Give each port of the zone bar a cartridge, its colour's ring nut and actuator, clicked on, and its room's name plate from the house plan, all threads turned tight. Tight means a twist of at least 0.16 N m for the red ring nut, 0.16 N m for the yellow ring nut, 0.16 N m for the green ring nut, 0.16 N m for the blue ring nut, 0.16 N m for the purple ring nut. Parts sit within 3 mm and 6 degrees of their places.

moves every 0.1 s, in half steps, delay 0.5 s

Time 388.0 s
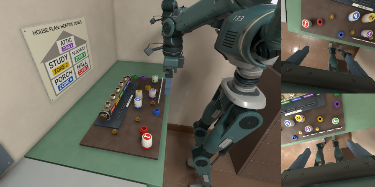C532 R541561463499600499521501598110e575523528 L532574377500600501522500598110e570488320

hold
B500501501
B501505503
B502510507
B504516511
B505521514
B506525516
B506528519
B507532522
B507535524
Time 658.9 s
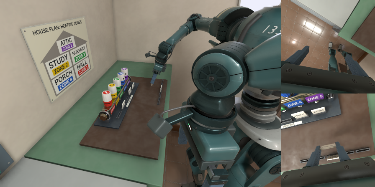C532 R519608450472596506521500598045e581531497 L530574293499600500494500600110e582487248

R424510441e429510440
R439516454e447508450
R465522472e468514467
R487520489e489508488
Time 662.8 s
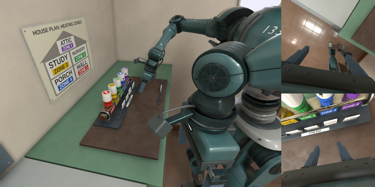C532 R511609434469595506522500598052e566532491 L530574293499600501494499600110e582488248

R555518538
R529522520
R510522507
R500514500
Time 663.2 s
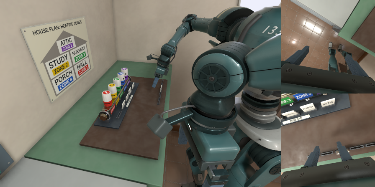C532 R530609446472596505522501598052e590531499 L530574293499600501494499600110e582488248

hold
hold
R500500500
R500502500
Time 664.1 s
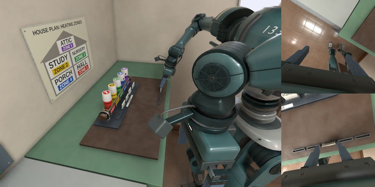C532 R538614451473596506522500597052e598531500 L530574293499600500494500600110e582488248

R500516500
R500508500
hold
hold
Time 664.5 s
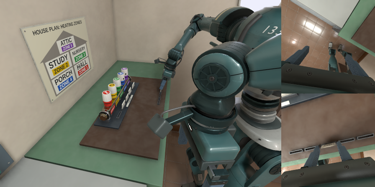C532 R538619452473596506522500598052e595531500 L530574293499600500494500600110e582488248

R500500500500500500460
R500500500500500500460
R500500500500500500460
R500500500500500500490
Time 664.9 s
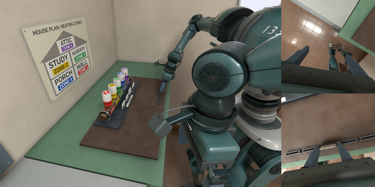C532 R538621452473596505522500598052e594532500 L530574293499600500494500600110e582488248

R500496500500500500490
R500478500500500500490
R495456496
R477444478
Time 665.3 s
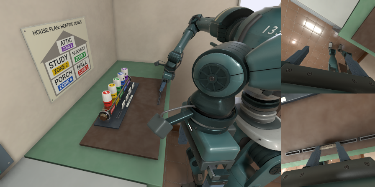C532 R538621451473596505522500598045e594532500 L530574293499600500494500600110e582488248

R457444455
R437462434e400500483
R424480422501500503500e372498468
R417492415e362492453
R417496415501500504500
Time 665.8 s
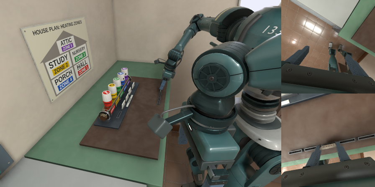C532 R537615451473596505522501598045e595531500 L530574293499600500494500600110e582488248

R417494415
R419496416499500504500
R420496414
R420498414501500504500
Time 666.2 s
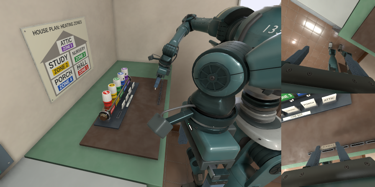C532 R524608437473596506522500598045e571531493 L530574293499600500494500600110e582488248

R418496414
R417496415501500504500
R419496416
R424500422
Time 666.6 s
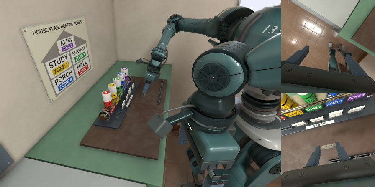C532 R507607419471595506522500598045e550531479 L530574293499600500494500600110e582487248

R438514437499498502500
R459530458
R479536479
R493530496
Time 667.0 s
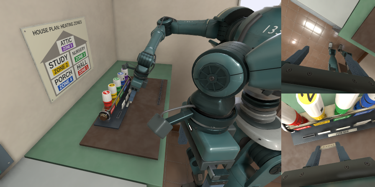C532 R489606401469595507522500598045e535533460 L530574293499600500494500600110e582487248

hold
R501506503
hold
R500500500
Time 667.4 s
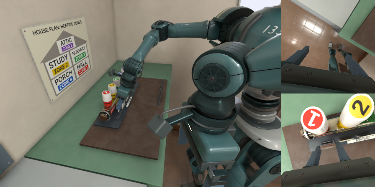C532 R478610389468595507521500598045e530536448 L530574293499600500494500600110e582487248

hold
hold
R499506502
R501514503
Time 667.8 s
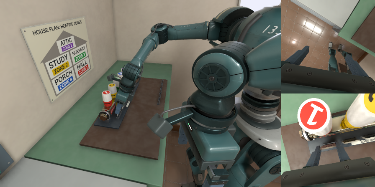C532 R478613389468594506521501598045e530538448 L530574293499600500494500600110e582488248

R501518503
R500518500
R503518499
R503518499
hold
R502504501500500500500
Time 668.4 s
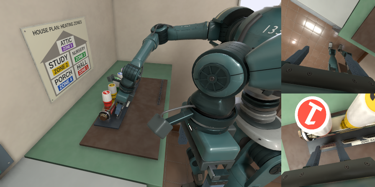C532 R478615389468594506521501598045e530539448 L530574293499600500494499600110e582488248

hold
hold
R502500501500500500510
R503500499500500500507
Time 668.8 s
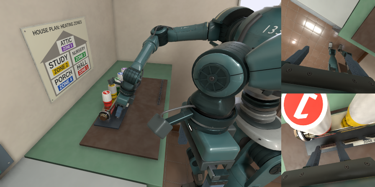C532 R478619389468594507522501598045e530540447 L530574293499600500494499600110e582488248

R500500500
hold
hold
R500500500
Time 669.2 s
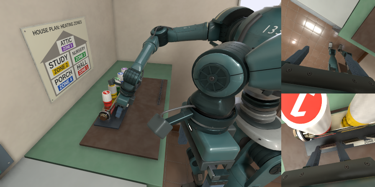C532 R478619389467594507522501598045e530540447 L530574293499600500494499600110e582488248

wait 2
R503480499
R504458499
R507432498
R516416497e501448517
R528406492 Le500500500
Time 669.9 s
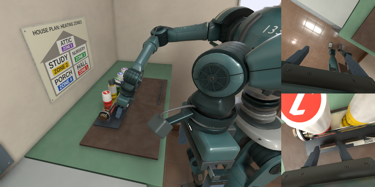C532 R478619389467594507522501598052e530540447 L530574293499600500494500600110e582488248

R540408492
R541420490
R536440492
R525458495
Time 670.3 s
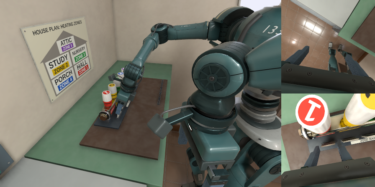C532 R480609389467594506522501598052e530533450 L530574293499600500494500600110e583488248

R516476497
R507490498
hold
R500500500
